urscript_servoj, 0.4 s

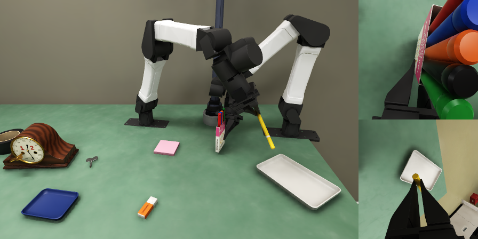R joints 56 26 69 55 72 61, 250 145 175, 0 56 -83, 1 83 56, 9. L joints 88 -6 140 36 119 -110, 190 47 41, 49 -13 -86, -26 -97 0, 11. Camera 871 71 464, -86 -23 -46, -23 97 -5
servoj([0.9807, 0.4475, 1.2130, 0.9686, 1.2563, 1.0718]) # right
rq_move(226) # right
servoj([1.5277, -0.1024, 2.4519, 0.6230, 2.0753, -1.9172]) # left
rq_move(216) # left

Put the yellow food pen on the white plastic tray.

servoj([1.0288, 0.6171, 1.1669, 0.8223, 1.4414, 0.8601]) # right
rq_move(236) # right
servoj([1.5169, -0.0881, 2.4440, 0.6041, 2.0599, -1.9097]) # left
rq_move(223) # left
